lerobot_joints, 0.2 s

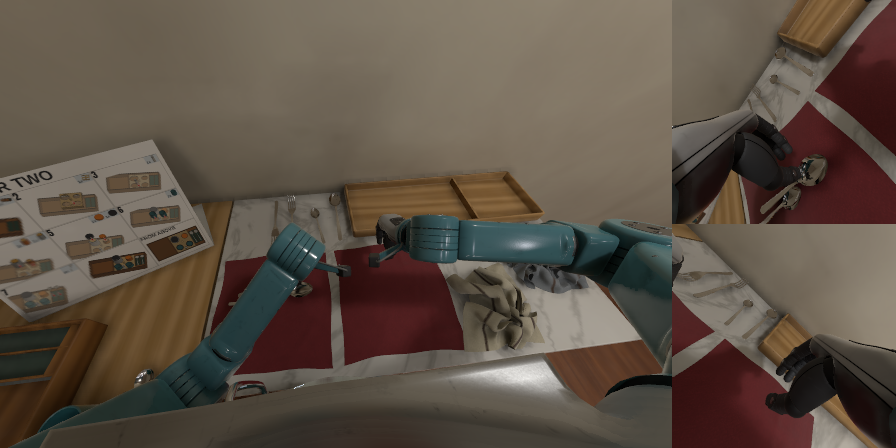R joints 57 49 -79 134 22 -88 82, 401 -165 928, 0 0 -100, 100 -1 0, 30, tips 15 24 124, 21 69 126, 4 69 125. L joints 21 0 -46 115 -16 -115 36, 369 55 897, -20 19 -96, -98 -5 20, 21, tips 15 -29 124, 21 -65 125, 4 -65 125. Torso joints 354. Base. Camera 127 -9 1402, 60 -8 -79, -13 -99 0
{"right_j1.pos": 57.0, "right_j2.pos": 49.1, "right_j3.pos": -79.2, "right_j4.pos": 133.5, "right_j5.pos": 22.4, "right_j6.pos": -87.6, "right_j7.pos": 81.8, "right_grip.pos": 31, "right_thumb_x.pos": 15.4, "right_thumb_y.pos": 24.4, "right_thumb_z.pos": 124.1, "right_index_x.pos": 21.3, "right_index_y.pos": 69.0, "right_index_z.pos": 125.6, "right_middle_x.pos": 3.9, "right_middle_y.pos": 69.2, "right_middle_z.pos": 125.2, "left_j1.pos": 21.4, "left_j2.pos": -0.3, "left_j3.pos": -46.1, "left_j4.pos": 114.7, "left_j5.pos": -15.8, "left_j6.pos": -115.1, "left_j7.pos": 35.9, "left_grip.pos": 22, "left_thumb_x.pos": 14.8, "left_thumb_y.pos": -28.7, "left_thumb_z.pos": 124.4, "left_index_x.pos": 20.7, "left_index_y.pos": -64.9, "left_index_z.pos": 125.0, "left_middle_x.pos": 4.2, "left_middle_y.pos": -65.1, "left_middle_z.pos": 125.1, "t1.pos": 354.0, "forward.pos": 0.0, "left.pos": 0.0, "turn_left.pos": 0.0}

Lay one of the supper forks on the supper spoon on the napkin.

{"right_j1.pos": 57.0, "right_j2.pos": 49.1, "right_j3.pos": -79.2, "right_j4.pos": 133.5, "right_j5.pos": 22.5, "right_j6.pos": -87.7, "right_j7.pos": 81.8, "right_grip.pos": 31, "right_thumb_x.pos": 15.1, "right_thumb_y.pos": 24.7, "right_thumb_z.pos": 124.1, "right_index_x.pos": 21.3, "right_index_y.pos": 69.1, "right_index_z.pos": 125.6, "right_middle_x.pos": 3.9, "right_middle_y.pos": 68.9, "right_middle_z.pos": 125.1, "left_j1.pos": 21.5, "left_j2.pos": 0.3, "left_j3.pos": -45.7, "left_j4.pos": 115.3, "left_j5.pos": -14.6, "left_j6.pos": -114.2, "left_j7.pos": 34.8, "left_grip.pos": 22, "left_thumb_x.pos": 15.0, "left_thumb_y.pos": -29.0, "left_thumb_z.pos": 124.4, "left_index_x.pos": 20.7, "left_index_y.pos": -65.0, "left_index_z.pos": 125.0, "left_middle_x.pos": 4.3, "left_middle_y.pos": -64.5, "left_middle_z.pos": 125.1, "t1.pos": 354.0, "forward.pos": -0.1, "left.pos": -0.2, "turn_left.pos": 0.0}
